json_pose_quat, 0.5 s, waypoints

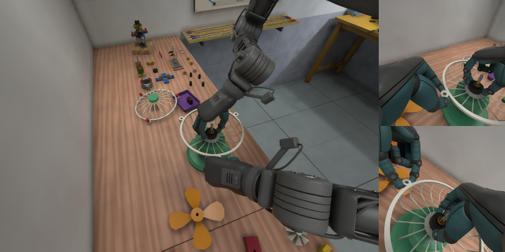R 394 -1 130, 0 2 -100, 100 -3 0, 32, tips 14 22 124, 24 70 126, 7 69 125, -10 43 56. L 421 104 146, -28 -58 -77, -91 42 0, 4, tips 15 -35 124, 16 -62 125, 7 -45 63, -10 -43 56. Base. Camera 568 296 560, -21 -61 -76, -94 34 -1
{"right": {"position": [0.394, -0.001, 0.130], "rotation": [0.007, -0.718, -0.696, -0.004], "gripper": 0.032, "thumb": [0.014, 0.022, 0.124], "index": [0.024, 0.070, 0.126], "middle": [0.007, 0.069, 0.125], "ring": [-0.010, 0.043, 0.056]}, "left": {"position": [0.421, 0.104, 0.146], "rotation": [0.289, 0.505, -0.793, 0.181], "gripper": 0.004, "thumb": [0.015, -0.035, 0.124], "index": [0.016, -0.062, 0.125], "middle": [0.007, -0.045, 0.063], "ring": [-0.010, -0.043, 0.056]}, "base": [0.000, 0.000, 0.000]}

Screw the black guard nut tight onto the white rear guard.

{"right": {"position": [0.395, 0.000, 0.130], "rotation": [0.001, -0.897, -0.443, -0.003], "gripper": 0.018, "thumb": [0.017, 0.042, 0.119], "index": [0.022, 0.058, 0.123], "middle": [0.006, 0.062, 0.123]}, "left": {"position": [0.422, 0.103, 0.146], "gripper": 0.000, "thumb": [0.017, -0.041, 0.123], "index": [0.016, -0.055, 0.123], "middle": [0.007, -0.045, 0.064]}}
